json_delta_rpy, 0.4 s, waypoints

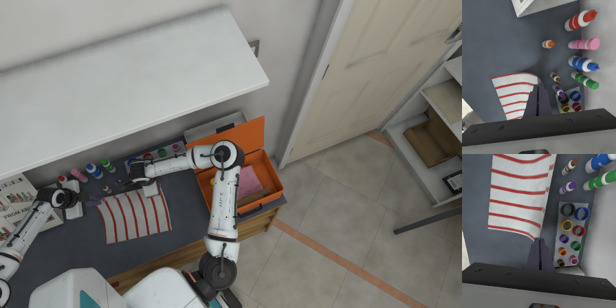R 474 -255 115, 14 -7 -99, 90 -40 16, 2. L 570 -37 115, 7 -22 -97, 89 -43 17, 2. Base. Camera -14 -242 1281, 31 -26 -91, -65 -76 -1

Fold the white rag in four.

{"right": {"position": {"x": -31.0, "y": 14.2, "z": -5.9}, "rotation": {"roll": 0.0, "pitch": -0.1, "yaw": -1.9}}, "left": {"position": {"x": -18.4, "y": 15.3, "z": -5.8}, "rotation": {"roll": 0.4, "pitch": -0.3, "yaw": -1.9}}}
